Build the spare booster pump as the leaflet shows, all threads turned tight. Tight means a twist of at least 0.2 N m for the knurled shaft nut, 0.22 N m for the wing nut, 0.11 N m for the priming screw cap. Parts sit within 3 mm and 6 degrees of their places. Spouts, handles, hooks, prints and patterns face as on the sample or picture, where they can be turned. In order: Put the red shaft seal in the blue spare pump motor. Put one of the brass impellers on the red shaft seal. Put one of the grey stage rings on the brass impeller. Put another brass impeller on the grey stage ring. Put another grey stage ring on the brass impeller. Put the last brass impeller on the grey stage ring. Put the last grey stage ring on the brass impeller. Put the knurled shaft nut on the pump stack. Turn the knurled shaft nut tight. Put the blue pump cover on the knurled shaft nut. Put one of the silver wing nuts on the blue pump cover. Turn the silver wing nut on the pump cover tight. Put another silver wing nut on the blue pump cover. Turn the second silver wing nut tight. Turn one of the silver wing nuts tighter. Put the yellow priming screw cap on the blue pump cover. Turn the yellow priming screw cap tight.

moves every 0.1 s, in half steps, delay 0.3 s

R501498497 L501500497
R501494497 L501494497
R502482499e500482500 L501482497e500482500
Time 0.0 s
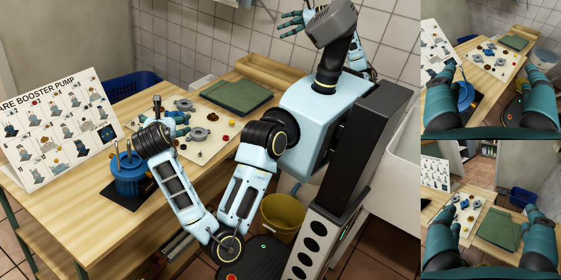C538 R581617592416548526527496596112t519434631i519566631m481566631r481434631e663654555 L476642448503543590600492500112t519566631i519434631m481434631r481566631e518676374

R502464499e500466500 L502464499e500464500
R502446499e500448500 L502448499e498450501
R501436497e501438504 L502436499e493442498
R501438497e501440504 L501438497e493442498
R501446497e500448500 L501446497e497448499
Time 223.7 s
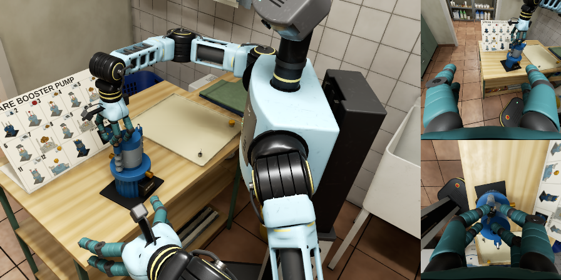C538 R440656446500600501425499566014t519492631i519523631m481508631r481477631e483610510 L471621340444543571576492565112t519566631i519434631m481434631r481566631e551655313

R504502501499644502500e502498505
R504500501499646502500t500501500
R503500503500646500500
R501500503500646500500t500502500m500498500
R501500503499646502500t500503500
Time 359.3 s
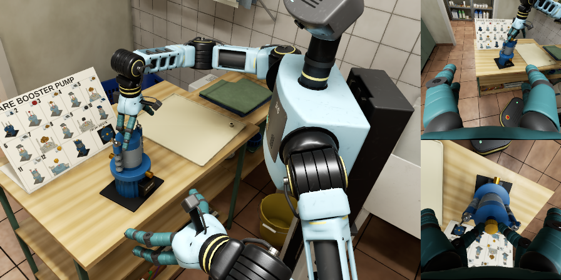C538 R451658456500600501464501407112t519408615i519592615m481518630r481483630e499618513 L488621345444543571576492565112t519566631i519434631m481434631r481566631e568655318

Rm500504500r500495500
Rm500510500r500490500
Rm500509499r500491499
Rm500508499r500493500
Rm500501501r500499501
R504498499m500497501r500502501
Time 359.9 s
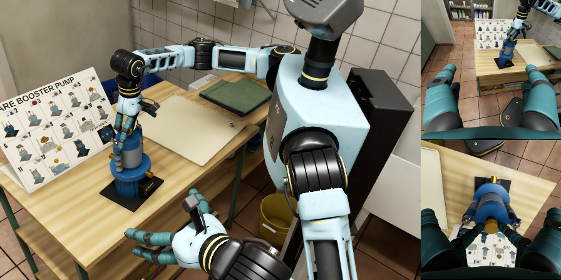C538 R451658456500600501461501408112t519408615i519592615m481524630r481477630e499618513 L488621346444543571576492565112t519566631i519434631m481434631r481566631e568655318

hold
hold
hold
R503496510500456500500
R502494518500408500500
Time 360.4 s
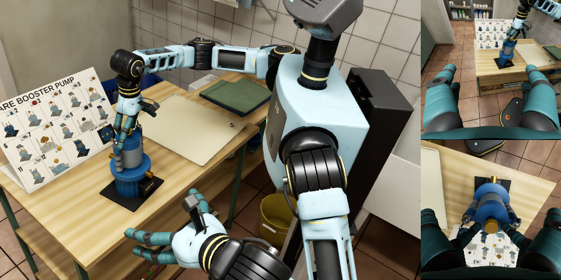C538 R451658456500600501461501408112t519408615i519592615m481525631r481475631e499618513 L488621345444543571576492565112t519566631i519434631m481434631r481566631e568655318

R500494523500376500500
R498496525500368500500
R495498521500366500500
R491498520501364498500
R488498517501364498500
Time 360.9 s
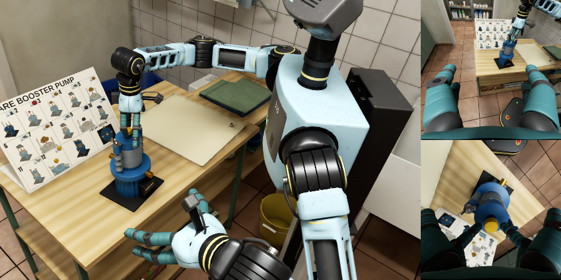C538 R451657459499600501524501403112t519408615i519592615m481525631r481476631e500617516 L488621346444543571576492565112t519566631i519434631m481434631r481566631e568655318

R486498514500364500500
R483498511500366500500
R483498507500366500500
R480498502500366500500
R482500498500364500500
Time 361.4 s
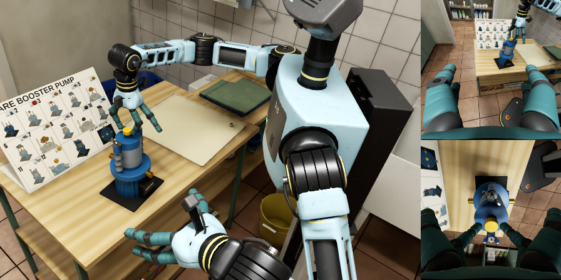C538 R448657462500600500596500472112t519408615i519592615m481525631r481476631e500615516 L488621346444543571576492565112t519566631i519434631m481434631r481566631e568655318

R484500492499364502500
R485498488499364502500
R488498485499366502500
R491498482500366500500
R496500482500366500500
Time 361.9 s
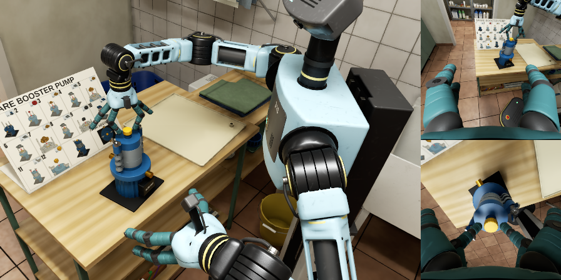C538 R443657461500600500573500568112t519408615i519592615m481525631r481476631e499613513 L488621345444543571576492565112t519566631i519434631m481434631r481566631e568655318

R500500481500364500500
R504498482500364500500
R509498482500364500500
R512498483500366500500
R517500487500366500500
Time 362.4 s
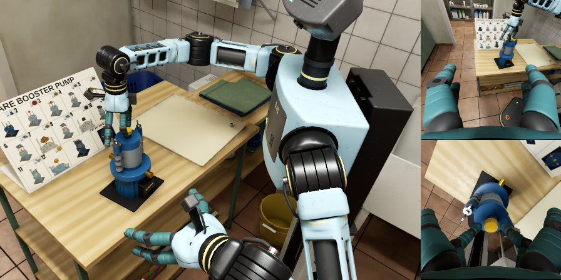C538 R442657456500600501468499595112t519408615i519592615m481525631r481476631e497612509 L488621345444543571576492565112t519566631i519434631m481434631r481566631e568655318

R520500490500366500500
R522500493498366499500
R522500497499364497500
R523502502501364498500
R523502508500366500500
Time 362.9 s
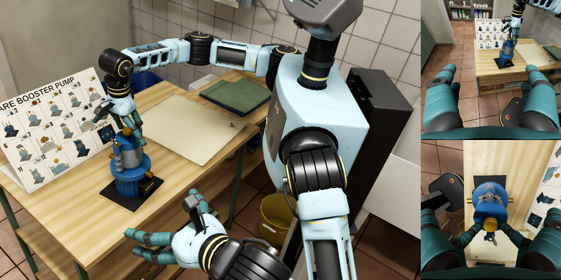C538 R445657454499600501405499530112t519408615i519592615m481525631r481476631e497611509 L488621345444543571576492565112t519566631i519434631m481434631r481566631e568655318

R522500510500374500500
R516500508501412498500
R509500505501454498500
hold
hold
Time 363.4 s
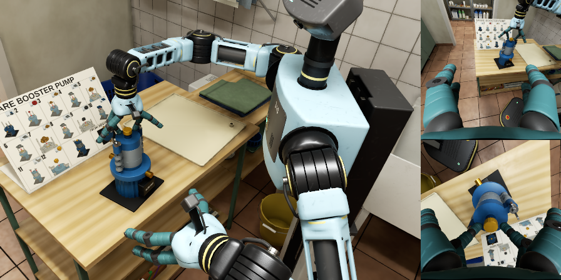C538 R449657454499600500420500440112t519408615i519592615m481525631r481476631e498611513 L488621346444543571576492565112t519566631i519434631m481434631r481566631e568655318

hold
Rm500492500r500508500
Rm500486497r500514497
Rm500484495r500516495
Rm500484494r500516494
hold
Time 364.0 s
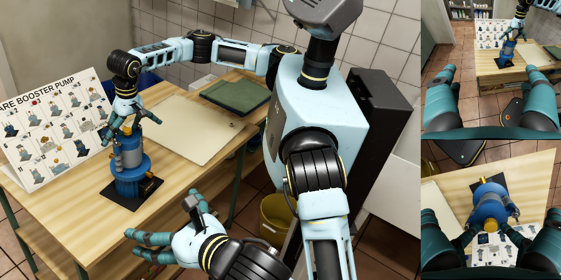C538 R449657454500600501425500434112t519408615i519592615m481521631r481479631e498611512 L488621345444543571576492565112t519566631i519434631m481434631r481566631e568655318

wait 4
R496498499499546502500
R489498496499594502500
R482498496499626502500
R482498498500632500500
R480498502499634502500
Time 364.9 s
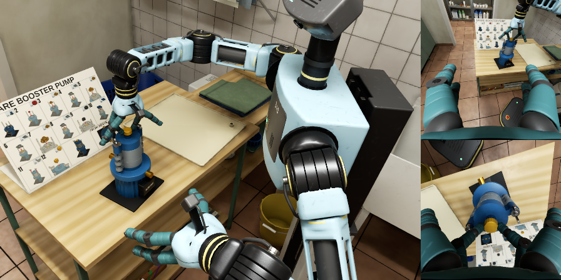C538 R448657454500600501407500464112t519408615i519592615m481518630r481482630e498611512 L488621345444543571576492565112t519566631i519434631m481434631r481566631e568655318

R480498508499634502500
R483498511499636502500
R484498516499636502500
R487498519499634502500
R491498520499634502500
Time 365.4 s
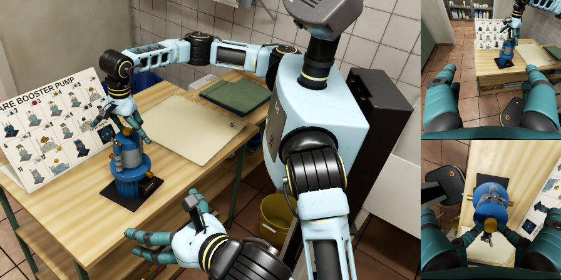C538 R443657454500600500421500562112t519408615i519592615m481518630r481481630e497611508 L488621345444543571576492565112t519566631i519434631m481434631r481566631e568655318

R496498522501634503500
R500498523502634501500
R505498523500636500500
R507498522499636502500
R512498521499636502500
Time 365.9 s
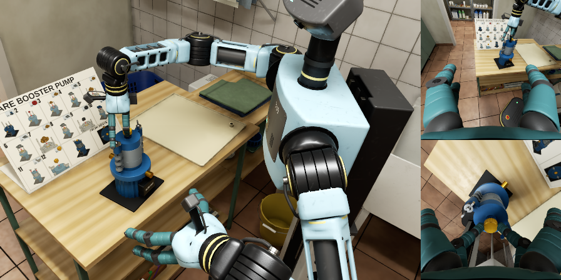C538 R442657458500600501503499600112t519408615i519592615m481518630r481481630e497612510 L488621346444543571576492565112t519566631i519434631m481434631r481566631e568655318

R515498518500634500500
R518500515500634500500
R521500512500634500500
R523498508500636500500
R523498502500636500500
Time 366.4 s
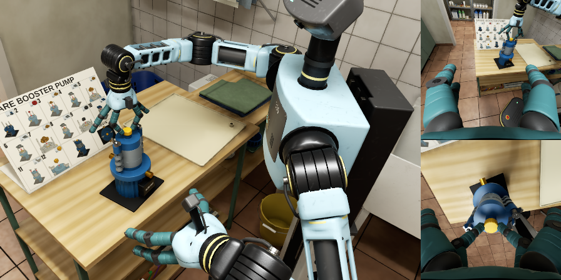C538 R444658462499600501588500548112t519408615i519592615m481518630r481482630e499614514 L488621345444543571576492565112t519566631i519434631m481434631r481566631e568655318

R522500497500636500500
R521500495498636499500
R519500490497636501500
R517498487500634500500
R512500483500634500500
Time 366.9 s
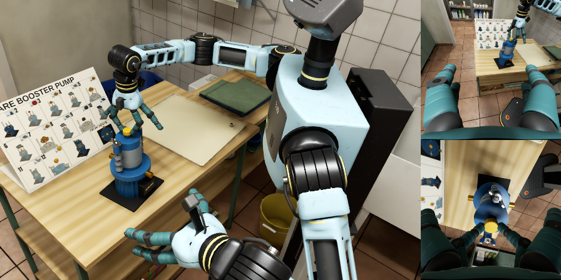C538 R449658462500600501580501440112t519408615i519592615m481518630r481482630e501616517 L488621345444543571576492565112t519566631i519434631m481434631r481566631e568655318

R509500482500636500500
R505498480499636502500
R500498481499628502500
R500500487497588501500
R499498496498544499500
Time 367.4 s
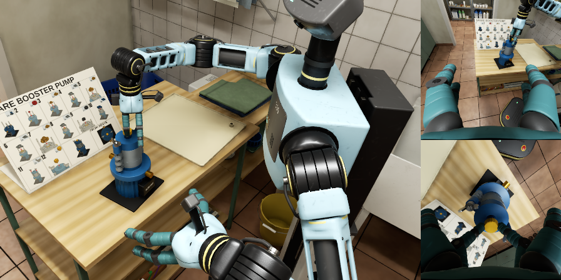C538 R451658458500600501499501400112t519408615i519592615m481518630r481482630e500617515 L488621345444543571576492565112t519566631i519434631m481434631r481566631e568655318

R502498501498514499500
hold
hold
Rm500505500r500494500
Rm500510500r500490500
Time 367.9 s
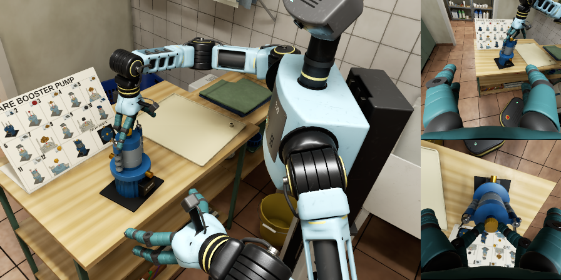C538 R451658456500600500460500408112t519408615i519592615m481518630r481482630e499618513 L488621345444543571576492565112t519566631i519434631m481434631r481566631e568655318

Rm500509499r500491499
Rm500507500r500494500
R502500501m500500501r500500501
Rm500497501r500502501
Rr500503501
hold
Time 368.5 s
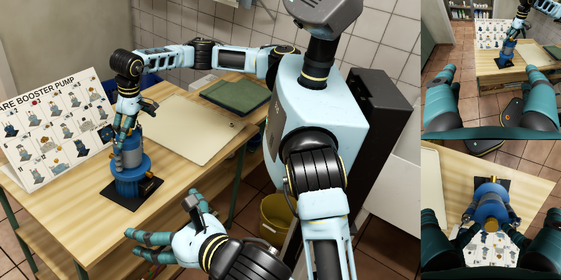C538 R451658456500600500461500408112t519408615i519592615m481528630r481473630e499618513 L488621346444543571576492565112t519566631i519434631m481434631r481566631e568655318

hold
hold
R505498510500454500500
R505498517500408500500
R503496522500376500500
R500496523500368500500
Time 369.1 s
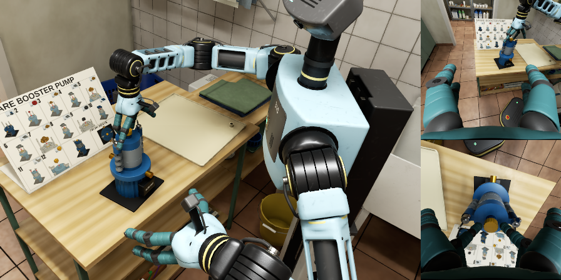C538 R451658456500600500462500408112t519408615i519592615m481524631r481476631e499618513 L488621345444543571576492565112t519566631i519434631m481434631r481566631e568655318

R496496522502366501500
R493498521502364501500
R487498519500364500500
R485498514501364498500
R481498510500366500500
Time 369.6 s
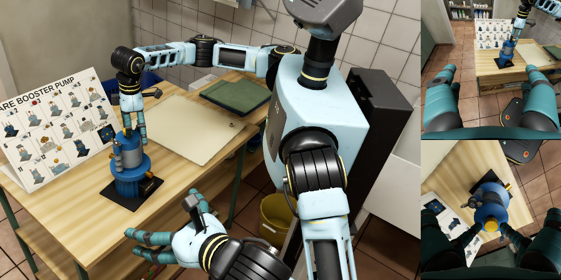C538 R450657460500600500552501415112t519408615i519592615m481524631r481476631e501616516 L488621346444543571576492565112t519566631i519434631m481434631r481566631e568655318

R481498506500366500500
R482498502500364500500
R482500498502364501500
R484500492500364500500
R485498488500366500500
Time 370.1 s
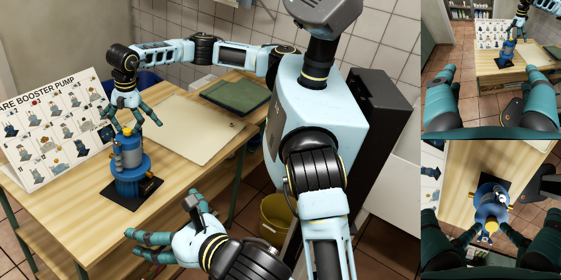C538 R446657463500600500600500502112t519408615i519592615m481524631r481476631e500614515 L488621346444543571576492565112t519566631i519434631m481434631r481566631e568655318

R488498485499366502500
R491498484499366502500
R496500482500364500500
R500500481500364500500
R505498480500364500500
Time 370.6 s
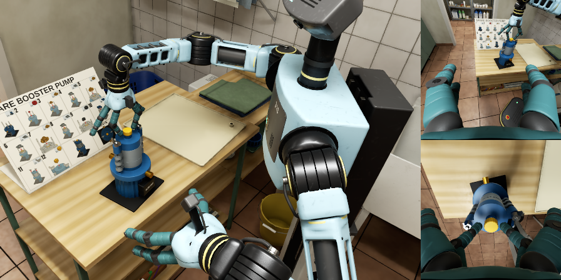C538 R442657460500600501549499587112t519408615i519592615m481524631r481476631e498612511 L488621345444543571576492565112t519566631i519434631m481434631r481566631e568655318

R509498482500366500500
R514498484500366500500
R517500487500366500500
R520500490500364500500
R522500493501364498500
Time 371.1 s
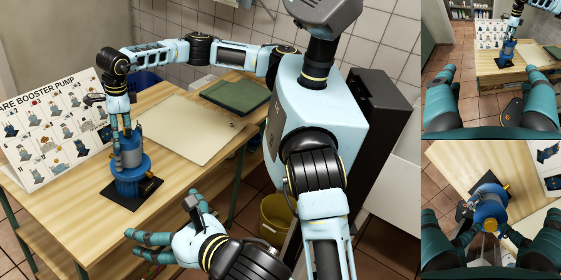C538 R442657456500600501449499586112t519408615i519592615m481524631r481476631e497611508 L488621345444543571576492565112t519566631i519434631m481434631r481566631e568655318

R522500497501366498500
R523502502501366498500
R523502508501366498500
R522502510501372498500
R516500508501412498500
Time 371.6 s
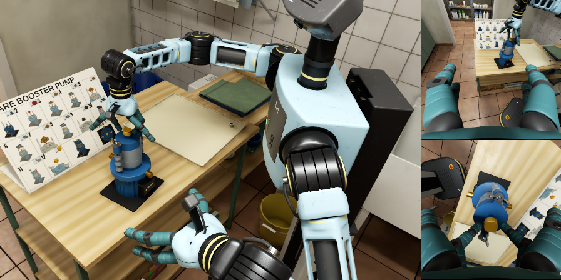C538 R446657453499600501400499499112t519408615i519592615m481524631r481476631e498611510 L488621345444543571576492565112t519566631i519434631m481434631r481566631e568655318

R509500505501456498500
hold
hold
R502498501498500499500
hold
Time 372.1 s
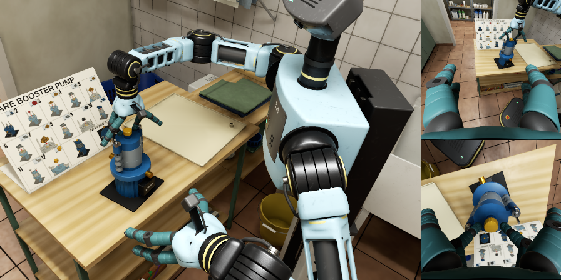C538 R449658454500600501424500435112t519408615i519592615m481524631r481476631e498611512 L488621346444543571576492565112t519566631i519434631m481434631r481566631e568655318

hold
Rm500492500r500507500
Rm500486497r500515496
Rm500484495r500516495
Rm500484494r500516494
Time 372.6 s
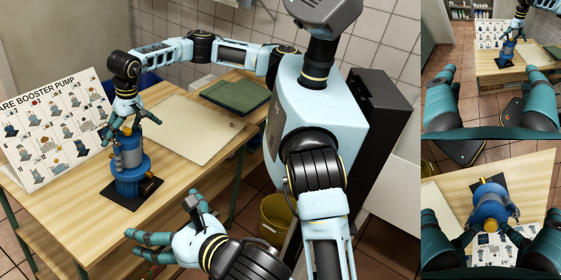C538 R449658454500600500424500435112t519408615i519592615m481524631r481476631e498611512 L488621346444543571576492565112t519566631i519434631m481434631r481566631e568655318

hold
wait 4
R496498499499546502500
R489498496499592502500
R482498496499624502500
R481500500500632500500
